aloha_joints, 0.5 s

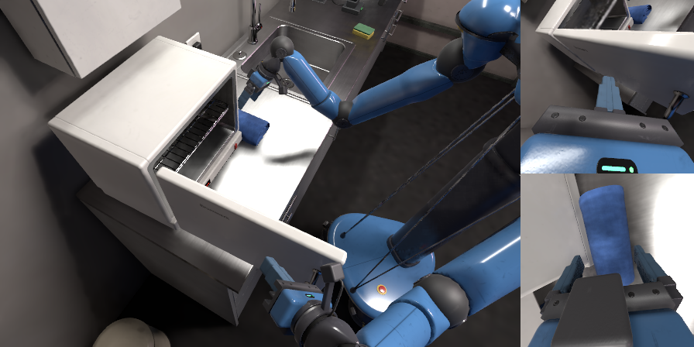R joints 35 34 100 16 -107 23, 589 -504 118, 50 -4 -87, -67 -65 -36, 94. L joints 11 59 69 65 -105 81, 718 138 302, 21 -85 -49, -77 17 -62, 0. Torso joints 640. Camera 797 285 853, -18 -53 -83, -96 28 3
[0.187, 1.037, 1.208, 1.132, -1.840, 1.408, 0.00, 0.613, 0.596, 1.750, 0.273, -1.875, 0.401, 1.00, 0.640]

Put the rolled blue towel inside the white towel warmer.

[0.187, 1.036, 1.209, 1.132, -1.840, 1.408, 0.00, 0.583, 0.559, 1.593, 0.236, -1.667, 0.396, 1.00, 0.640]
